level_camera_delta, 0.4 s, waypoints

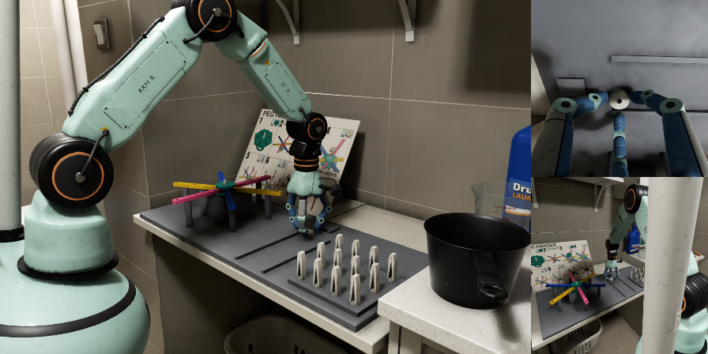R 91 436 1045, 0 100 0, -97 0 -24, 37, tips 0 -27 147, 23 13 146, -23 13 147. Base. Camera 479, -1 28 96, 100 2 0

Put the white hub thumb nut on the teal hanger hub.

R500511500500500500501t500500500i500500500m500500500
